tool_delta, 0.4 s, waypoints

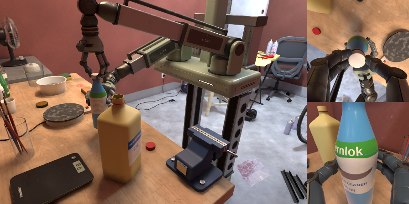R -223 369 774, -7 11 -99, -100 0 7, 61, tips 0 -41 145, 12 37 146, -12 38 146. L -224 251 771, 1 100 0, -94 1 34, 23, tips 0 21 145, 12 -19 146, -12 -21 146. Camera 529, 1 43 90, 100 -1 0

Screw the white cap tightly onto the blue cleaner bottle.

R501500500500500500485t500524495i500478496m500478496 L497502502500500606485t500478491i500516494m500518494
